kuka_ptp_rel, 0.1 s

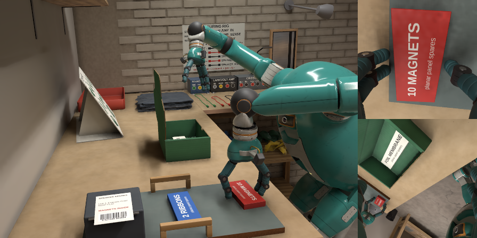R joints 148 89 -88 109 -51 79 11, 469 -169 217, 12 43 -90, -72 -59 -38, 126, tips 0 -75 145, 12 74 147, -12 74 147. L joints 138 104 -109 105 -75 83 31, 469 426 32, -1 -1 -100, 100 9 -1, 68, tips 0 43 145, 12 -42 147, -12 -43 147. Torso joints 341. Base. Camera 749 1202 455, -14 -95 -27, -99 16 -3

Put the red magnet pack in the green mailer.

L: PTP_REL {A1 -0.08, A2 -0.08, A3 0.00, A4 -0.16, A5 0.02, A6 -0.06, A7 -0.11}
L: GRIP(67.7)
L: SET_thumb({thumb_x 0.0, thumb_y -2.1, thumb_z 0.0})
L: SET_index({index_x 0.0, index_y 2.2, index_z 0.0})
L: SET_middle({middle_x 0.0, middle_y 2.2, middle_z 0.0})
